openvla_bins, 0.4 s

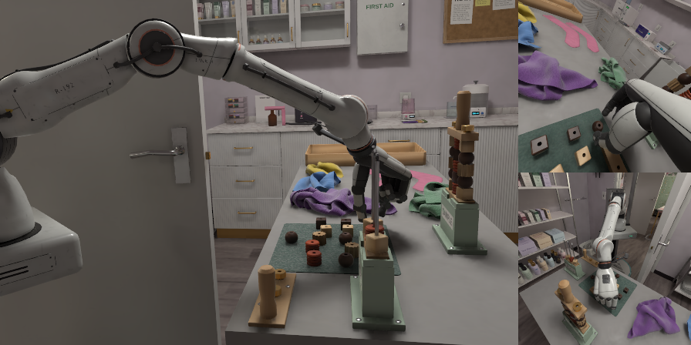R 285 99 1101, -3 95 31, 86 -14 48, 25, tips 21 34 176, 21 99 178, 9 61 105, -14 57 93, -30 55 85. Base. Camera 1187, -5 -98 -20

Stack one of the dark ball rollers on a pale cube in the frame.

128 135 128 128 128 128 46 128 128 128 128 128 128 128 128 128 128 128 128 128 128 128 128 128 128
